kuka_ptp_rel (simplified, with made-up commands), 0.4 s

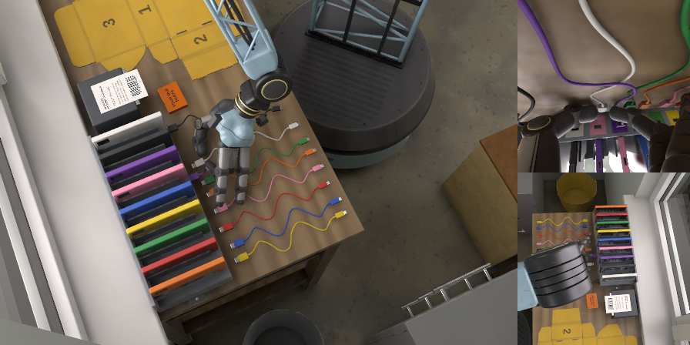R joints 38 65 27 125 27 -55 -108, 664 -195 752, 56 -35 -75, 64 76 12, 16, tips 0 -21 158, 30 124 157, 0 19 160, -30 123 159. Torso joints 564. Camera 1074 108 2052, -31 -13 -94, -38 92 0

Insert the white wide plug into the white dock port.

PTP_REL {A1 -0.13, A2 0.42, A3 -0.19, A4 -0.33, A5 -0.21, A6 -0.04, A7 0.12}
GRIP(14.9)
SET_thumb({thumb_x 0.0, thumb_y 2.1, thumb_z 0.5})
SET_middle({middle_x 0.0, middle_y -2.5, middle_z 0.3})
